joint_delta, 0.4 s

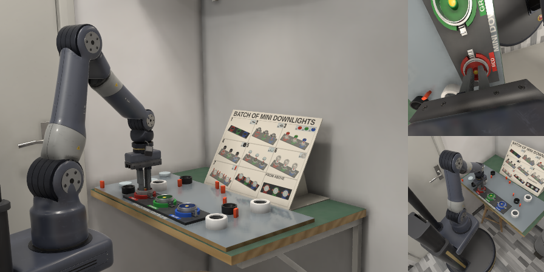R joints -6 23 106 0 51 111, 413 36 47, 0 0 -100, -97 26 0, 12. Torso joints 425. Base. Camera -649 -1051 453, 78 61 -16, 61 -79 -3

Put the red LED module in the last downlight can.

R500501502500497500515 B500500500
